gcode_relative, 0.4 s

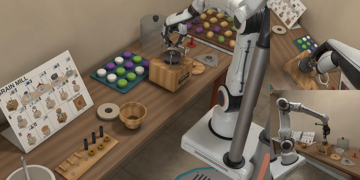R 504 -177 233, 0 0 -100, 94 35 0, 17, tips 22 48 176, 34 87 178, 9 86 178, -15 61 80, -31 59 72. Base. Camera -419 1211 1275, 50 -59 -63, -76 -65 1

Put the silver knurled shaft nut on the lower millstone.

G91 G1 X0.3 Y0.3 Z-12.4 A0.0 B0.0 C0.0 S2.4
